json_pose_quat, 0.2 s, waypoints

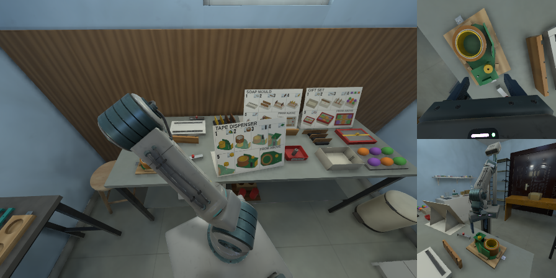R 572 144 141, 0 1 -100, 70 -72 -1, 80. Base. Head -25 46. Camera -3 116 732, 63 -30 -72, -42 -91 0
{"arm": {"position": [0.572, 0.144, 0.141], "rotation": [0.005, -0.926, -0.377, 0.000], "gripper": 0.080}, "base": [0.000, 0.000, 0.000], "head": [-0.437, 0.801]}

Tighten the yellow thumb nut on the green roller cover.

{"arm": {"position": [0.534, 0.133, 0.194], "rotation": [0.004, -0.924, -0.381, 0.003]}, "base": [0.000, 0.000, 0.001], "head": [-0.440, 0.802]}
